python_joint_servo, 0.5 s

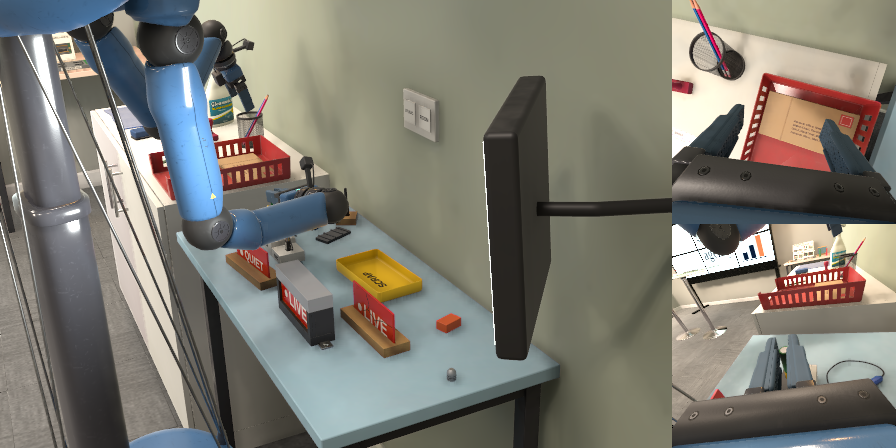R joints -7 -1 88 82 -87 88, 407 44 139, -6 99 -15, 100 6 0, 13. L joints 31 31 97 3 -103 142, 586 509 260, 39 17 -90, -9 -97 -22, 94. Torso joints 725. Base. Camera -508 -1575 824, 51 77 -38, 82 -57 -5
right.servo_j([-0.116, -0.025, 1.542, 1.427, -1.512, 1.529])
right.gripper.move(0.013)
left.servo_j([0.547, 0.534, 1.699, 0.059, -1.792, 2.486])
left.gripper.move(0.094)
torso.move(0.725)
base.move(0.000, 0.000, 0.000)

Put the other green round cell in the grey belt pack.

right.servo_j([-0.115, -0.015, 1.469, 1.431, -1.504, 1.466])
right.gripper.move(0.000)
